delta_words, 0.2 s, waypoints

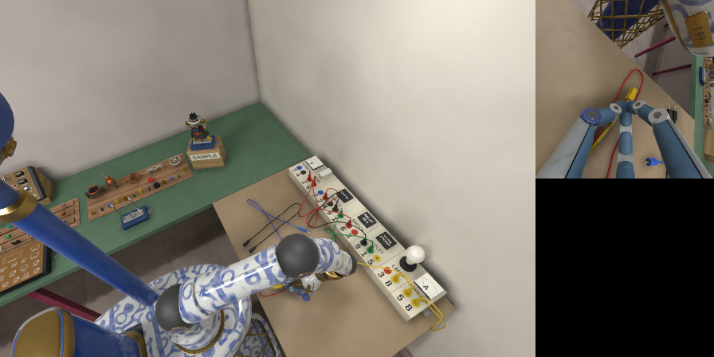R -27 1015 337, -74 67 -1, -36 -38 85, 0, tips 0 -6 148, 6 5 148, -7 6 148. Base. Camera 1052, -8 76 64, 99 10 0

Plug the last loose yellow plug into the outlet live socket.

R left 4 up 19 tipaway 0t500506497i494495496m508493496
